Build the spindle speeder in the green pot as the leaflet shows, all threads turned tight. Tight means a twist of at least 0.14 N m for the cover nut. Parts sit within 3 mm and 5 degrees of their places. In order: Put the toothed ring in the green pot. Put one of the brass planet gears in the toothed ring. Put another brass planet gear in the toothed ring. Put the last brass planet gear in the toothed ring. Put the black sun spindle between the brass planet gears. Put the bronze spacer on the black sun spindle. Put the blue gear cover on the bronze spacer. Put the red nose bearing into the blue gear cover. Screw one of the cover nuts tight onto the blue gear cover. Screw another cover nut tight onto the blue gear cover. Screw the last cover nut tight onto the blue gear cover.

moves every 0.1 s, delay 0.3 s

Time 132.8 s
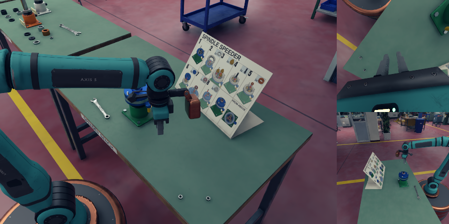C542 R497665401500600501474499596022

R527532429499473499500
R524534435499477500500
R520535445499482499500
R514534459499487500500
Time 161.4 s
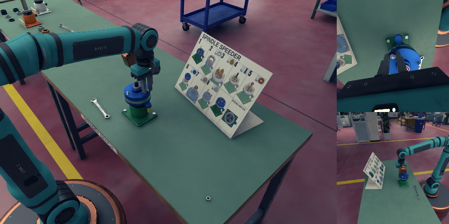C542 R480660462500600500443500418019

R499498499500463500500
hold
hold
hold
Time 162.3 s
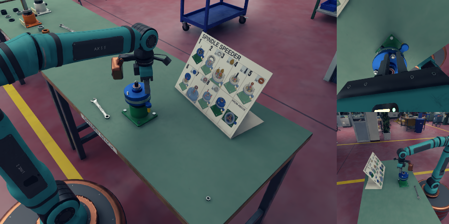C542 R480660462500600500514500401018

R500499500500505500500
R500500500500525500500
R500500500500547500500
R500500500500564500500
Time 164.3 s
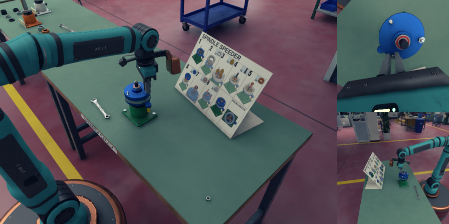C542 R480660462499600500482500598012

R500500500500574500500
R500500500500574500500
R500500500500575500500
R500500500500575500500
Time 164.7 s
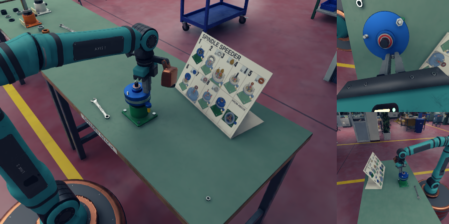C542 R480660462500600500561500580012

R500500500500574500500
R500500500500571500500
R500500500500553500500
R500500500500531500500
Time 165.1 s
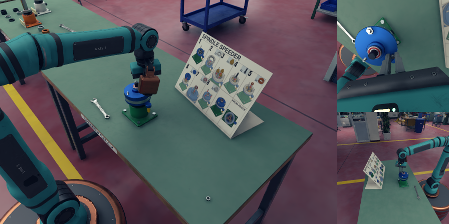C542 R480660462500600500600500508012

hold
hold
hold
hold
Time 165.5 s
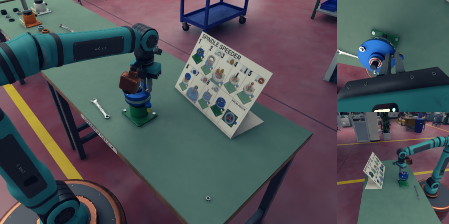C542 R480661462500600500593500463012

R499499499
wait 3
R499499499500500500510
R499499499500500500507
hold
hold
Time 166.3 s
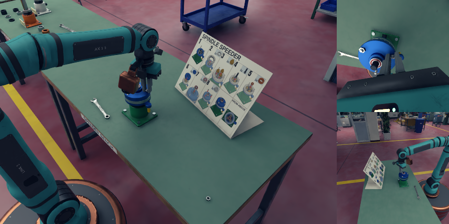C542 R480661461500600500593500462016

R500499500500493500500
R500499500500473500500
R500499500500451500500
R500499500500435500500
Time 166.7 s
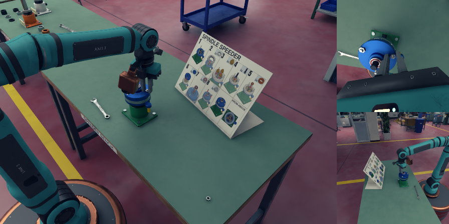C542 R480661461500600500593500464019

R499499499500429500500
R499499499501427500500
R499499499501427500500
R499499499501427499500
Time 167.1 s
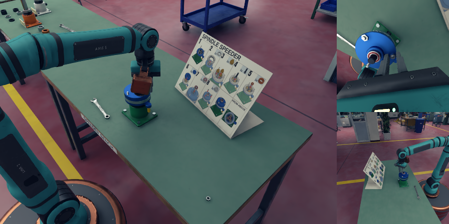C542 R480661462499600499594501534019

R500499500500427499500
R499499500500426499500
R500499500500426500500
R499499499500426500500
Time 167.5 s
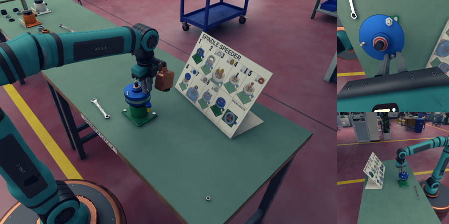C542 R480661462500600500538500592019

R499499499501427500500
R499499499501427500500
R500499499501427500500
R500499499500427500500
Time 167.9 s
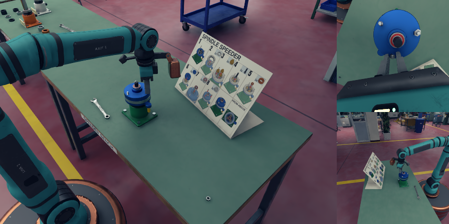C542 R480661462500600500467500594019

R500499499500426500500
R499499499500426500500
R499499499500426500500
R499499499500427500500
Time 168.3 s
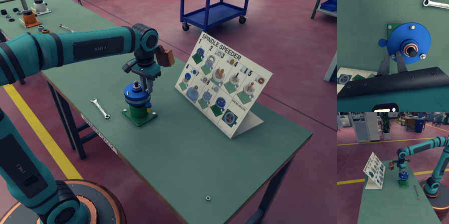C542 R480661462500600500404500529019

R499499499500427501500
R500499499500427501500
R500499500500427501500
R500499500500427500500
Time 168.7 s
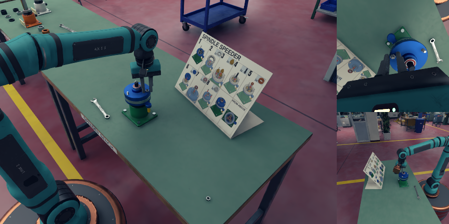C542 R480661462500600500409500458019

R499499500500426500500
R499499499500430500500
R499499499500449500500
hold
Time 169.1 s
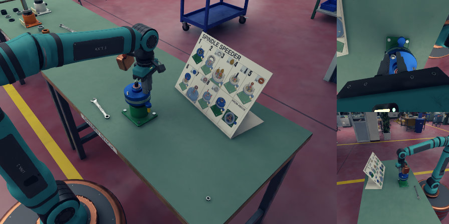C542 R480661462500600500469500405019

hold
hold
hold
R499498499500500500500
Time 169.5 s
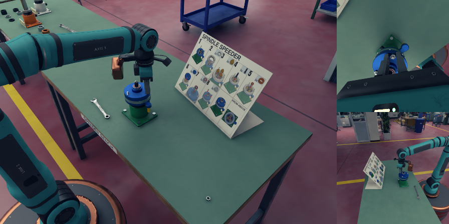C542 R480661462500600500513500401019

hold
R499499499500500500481
R500499500
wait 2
R500499500500512500500
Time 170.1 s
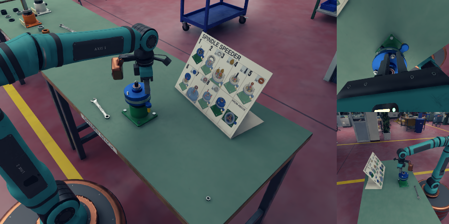C542 R480661462500600500514500401012

R500499500500534500500
R500499500500555500500
R500499500500567500500
R500499500500572500500
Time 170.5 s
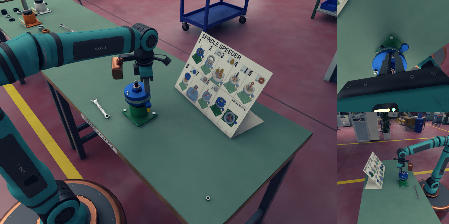C542 R480661462500600500507500400012

R500499499500573499500
R500499499500574499500
R500499499500574499500
R500499499500574499500
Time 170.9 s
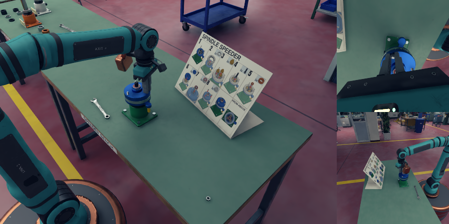C542 R480661462499600500439499421012

R500499499500573499500
R500499499500573499500
R500499499500573499500
R500499499500573499500
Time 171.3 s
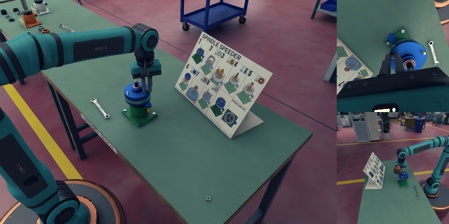C542 R480661462499600500400499492012

R500499499500573500500
R500499499499573500500
R500499500499573500500
R499499500499573500500
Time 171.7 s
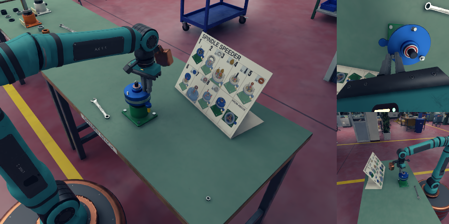C542 R480661462500600500427499568012

R499499500499573499500
R500499500499573499500
R500499499499573500500
R500499500500567500500
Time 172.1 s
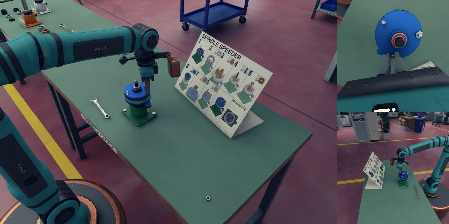C542 R480661462500600500511500599012

R500499500500556500500
R500499500500543500500
R500499500500530500500
R500499500500519500500
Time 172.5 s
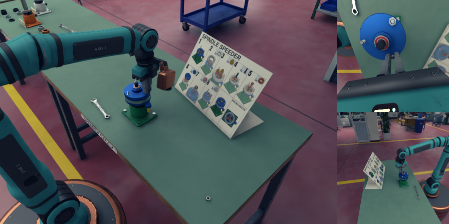C542 R480661461500600500572500570012

R500499500500510500500
hold
hold
hold
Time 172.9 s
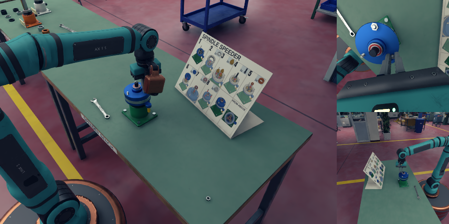C542 R480661461500600500591500541012

hold
R499499499500500500500
hold
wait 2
R499499499500500500510
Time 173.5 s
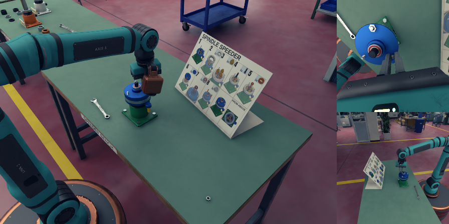C542 R480661461500600500592501539012

R499499499500500500508
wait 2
R500499500500491500500
R500499500500471499500
R500499500501450499500
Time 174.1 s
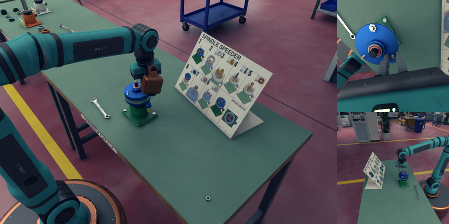C542 R480661461500600500592501539020

R499499500501435500500
R499499499500429500500
R499499499500427500500
R500499499500426500500
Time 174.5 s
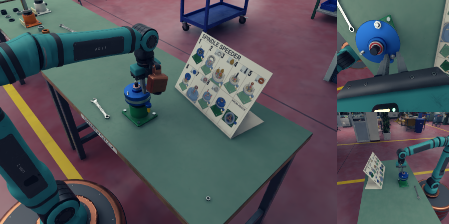C542 R480661462500600500566500575020

R500499499500426500500
R500499500501426500500
R499499500501426500500
R499498499501426500500
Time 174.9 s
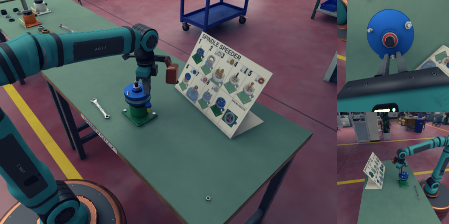C542 R480661462500600500500500600020

R499498499500426500500
R499499499500426500500
R499499499500426500500
R500499499500426500500
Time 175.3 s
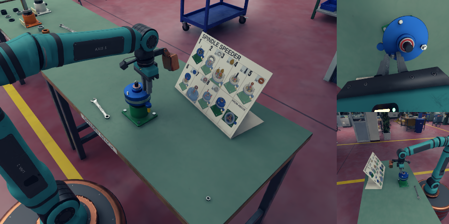C542 R480661462500600500426500567020

R500499499500426500500
R500499499500426501500
R499499500500426501500
R499499500500426501500
